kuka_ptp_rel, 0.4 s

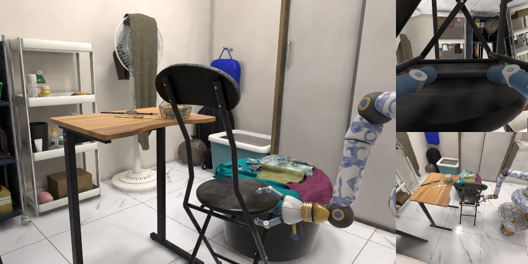R joints 38 94 19 100 -43 -76 -84, 604 -43 425, 97 18 -18, -7 87 50, 68, tips 0 -42 144, 36 21 144, -36 21 143. Torso joints 274. Base. Camera 138 773 875, 66 -72 -21, -73 -68 2

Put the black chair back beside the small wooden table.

PTP_REL {A1 1.14, A2 -0.22, A3 -1.35, A4 2.67, A5 -1.08, A6 -2.24, A7 -0.69}
GRIP(66.6)
